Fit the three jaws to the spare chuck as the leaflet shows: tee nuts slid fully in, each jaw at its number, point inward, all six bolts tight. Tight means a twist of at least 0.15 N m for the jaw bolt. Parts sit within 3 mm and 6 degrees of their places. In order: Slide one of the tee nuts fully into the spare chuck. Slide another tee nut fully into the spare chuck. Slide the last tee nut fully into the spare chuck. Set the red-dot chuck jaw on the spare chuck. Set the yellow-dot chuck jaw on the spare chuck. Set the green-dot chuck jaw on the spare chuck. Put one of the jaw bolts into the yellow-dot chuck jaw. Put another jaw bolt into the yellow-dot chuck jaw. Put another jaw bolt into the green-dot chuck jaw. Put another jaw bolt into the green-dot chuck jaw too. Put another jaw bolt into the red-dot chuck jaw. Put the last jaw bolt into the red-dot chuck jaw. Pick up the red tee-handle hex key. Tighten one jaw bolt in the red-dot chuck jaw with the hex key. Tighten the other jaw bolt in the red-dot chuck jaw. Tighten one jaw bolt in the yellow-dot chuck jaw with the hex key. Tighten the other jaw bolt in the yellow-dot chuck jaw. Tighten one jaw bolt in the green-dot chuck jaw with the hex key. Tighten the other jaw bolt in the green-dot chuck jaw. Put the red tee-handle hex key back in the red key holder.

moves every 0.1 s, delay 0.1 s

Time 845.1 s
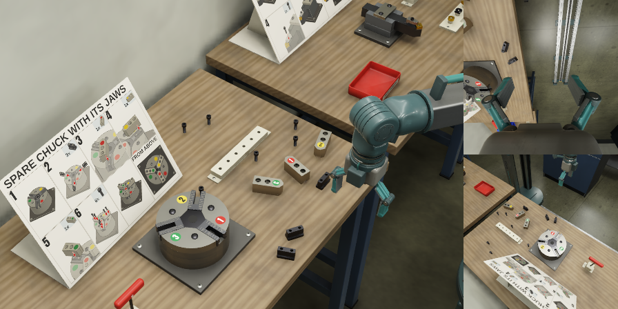C546 R563789494500600500580500440096e585736504

hold
B504500500
B514500500
B527500500
B540500500
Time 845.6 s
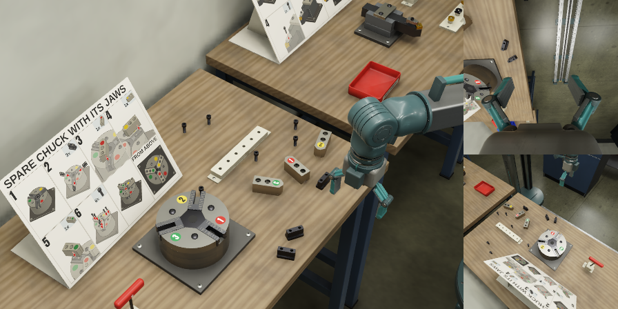C546 R559788490500600500580500440096e582736500

B551500500
B558500499
B561500499
B561500500
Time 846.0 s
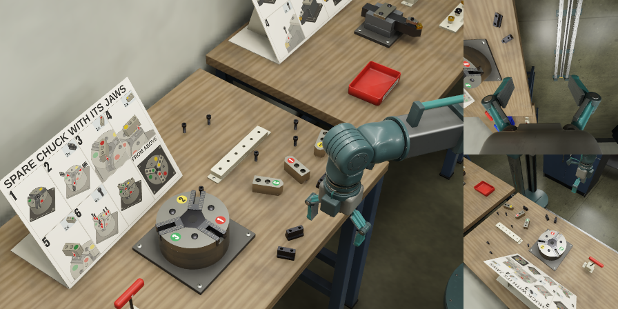C546 R544789470500600500580500439096e567736481

B558500500
B552500500
B543500499
B532500500
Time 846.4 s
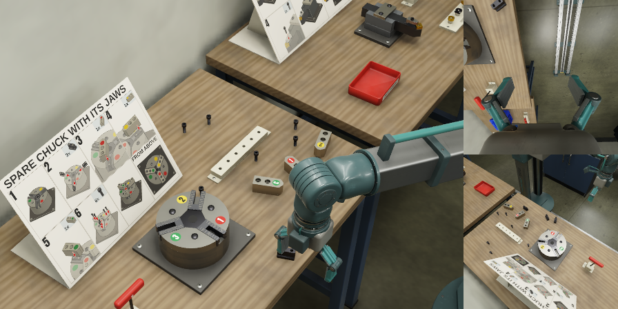C546 R530789452500600500580500439096e552736462

B519500500
hold
hold
R503505515500506500460 B500500500
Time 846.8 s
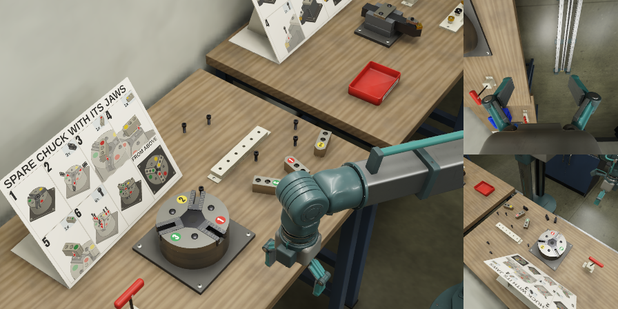C546 R527789448500600500580500439096e549736458

R504512528500513500460
R506520544500522500460
R509523555500530500460
R511525562500535500460
